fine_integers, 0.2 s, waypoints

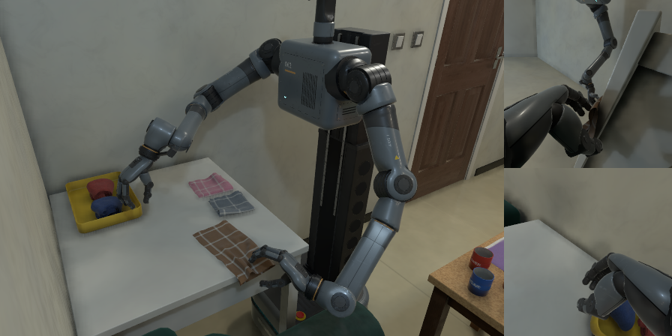R 678 -51 886, 0 11 -99, 100 5 1, 26, tips 17 25 123, 25 68 125, 6 68 125, -14 68 121. L 452 290 781, 64 -65 -41, 0 54 -84, 57, tips 17 -10 124, 27 -84 125, 6 -84 125, -16 -84 121. Base. Camera 861 925 1477, -46 -76 -46, -86 51 0
67764,-5069,88610,-21142,-22214,-1187,2631,1716,2543,12342,2544,6823,12492,560,6825,12459,-1445,6790,12111,45229,29010,78059,-4290,21878,-11943,5705,1670,-1012,12365,2692,-8374,12481,560,-8361,12463,-1591,-8392,12058,0,0,0

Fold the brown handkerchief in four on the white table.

67767,-5070,88606,-21143,-22214,-1187,2641,1674,2491,12425,2565,6815,12495,560,6842,12466,-1499,6880,12110,45562,27622,78143,-4296,21874,-11942,5679,1680,-1013,12366,2661,-8394,12473,560,-8319,12463,-1593,-8408,12060,-3,1,2
